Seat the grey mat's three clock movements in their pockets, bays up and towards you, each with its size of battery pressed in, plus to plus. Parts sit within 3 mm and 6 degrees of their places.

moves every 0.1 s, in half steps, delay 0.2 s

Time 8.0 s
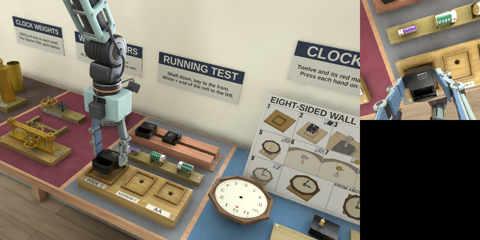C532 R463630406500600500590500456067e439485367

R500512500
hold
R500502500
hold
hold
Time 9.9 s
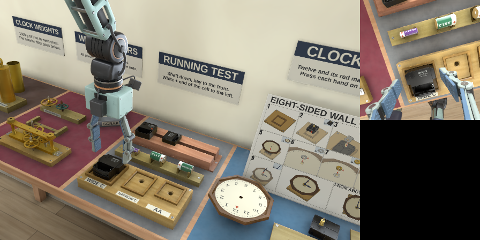C532 R464623408500600500591500458084e437482364

R540506595499494502500
R543506597500494500500
R542508594501496498500
R539508592501496498500
R539506589501494498500
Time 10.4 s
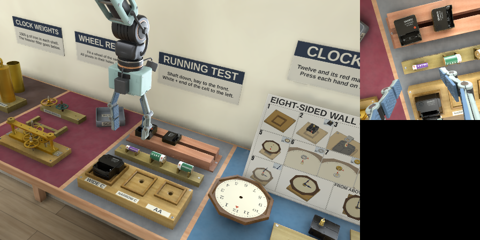C532 R475622432499600500592500462084e443493376

R535506577
R527504557501498498500
R517504538
R508500517
hold
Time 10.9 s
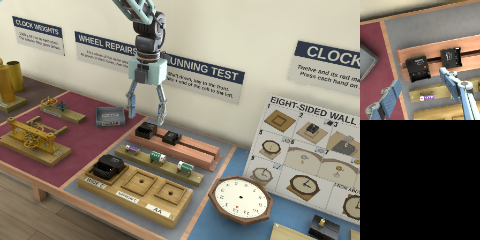C532 R483623451500600499594500465084e448506386

hold
R500500500
R500502500500500500485
R499510502
R501520503
